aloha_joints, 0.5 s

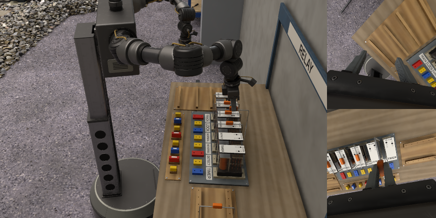R joints 113 55 -117 102 -75 4 -32, 529 -433 388, 14 -3 -99, -21 -98 0, 13. L joints 93 42 -112 120 -72 -13 8, 454 291 267, 9 4 -99, 38 -93 0, 71. Torso joints 904. Base. Camera 102 -1559 1255, 8 80 -60, 99 -12 -3
[1.632, 0.730, -1.963, 2.088, -1.258, -0.233, 0.144, 0.64, 1.977, 0.957, -2.047, 1.783, -1.313, 0.071, -0.560, 0.11, 0.904, 0.000, 0.000, 0.000]

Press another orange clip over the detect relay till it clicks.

[1.632, 0.729, -1.963, 2.088, -1.259, -0.232, 0.145, 0.64, 1.802, 0.852, -2.032, 1.733, -1.197, -0.024, -0.495, 0.00, 0.904, 0.000, 0.000, 0.000]
